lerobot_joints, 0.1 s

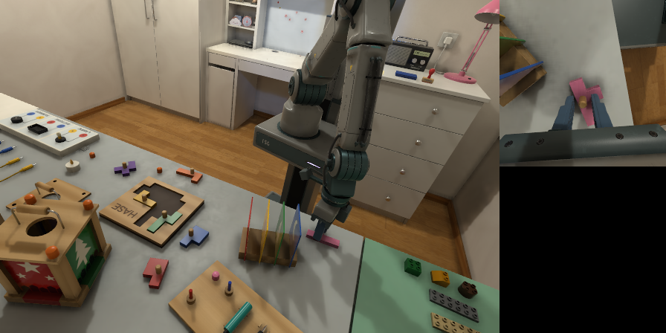R joints -41 36 -2 120 2 25 -52, 391 276 29, 0 -1 -100, -100 -1 0, 26. Torso joints 482. Base. Camera 920 379 560, -68 -46 -58, -61 78 10
{"j1.pos": -41.3, "j2.pos": 36.2, "j3.pos": -1.7, "j4.pos": 119.6, "j5.pos": 1.7, "j6.pos": 24.7, "j7.pos": -52.3, "grip.pos": 24, "t1.pos": 481.6, "forward.pos": 0.0, "left.pos": 0.0, "turn_left.pos": 0.0}

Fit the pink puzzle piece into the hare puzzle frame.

{"j1.pos": -40.8, "j2.pos": 36.1, "j3.pos": -1.3, "j4.pos": 120.0, "j5.pos": 1.9, "j6.pos": 24.1, "j7.pos": -52.7, "grip.pos": 0, "t1.pos": 481.6, "forward.pos": -0.1, "left.pos": 0.0, "turn_left.pos": 0.0}
